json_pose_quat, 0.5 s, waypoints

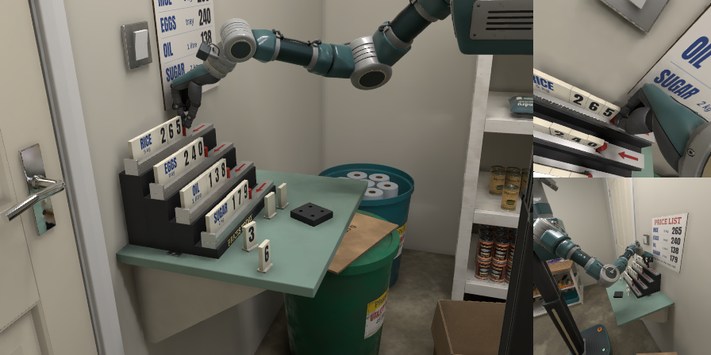R 660 -91 1012, 14 13 -98, 98 -16 12, 0, tips 14 38 125, 17 50 125, 6 44 74, -10 40 65, -22 39 59. Base. Camera 128 951 1331, 29 -88 -37, -95 -30 -4
{"arm": {"position": [0.660, -0.091, 1.012], "rotation": [0.003, -0.755, -0.649, -0.094], "gripper": 0.000, "thumb": [0.014, 0.038, 0.125], "index": [0.017, 0.050, 0.125], "middle": [0.006, 0.044, 0.074], "ring": [-0.010, 0.040, 0.065], "little": [-0.022, 0.039, 0.059]}, "base": [0.000, 0.000, 0.000]}

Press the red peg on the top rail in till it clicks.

{"arm": {"position": [0.627, -0.104, 1.036], "rotation": [-0.015, -0.729, -0.678, -0.092], "gripper": 0.014, "thumb": [0.014, 0.022, 0.124], "index": [0.015, 0.073, 0.127], "ring": [-0.010, 0.040, 0.066], "little": [-0.021, 0.039, 0.058]}, "base": [-0.001, 0.001, 0.000]}
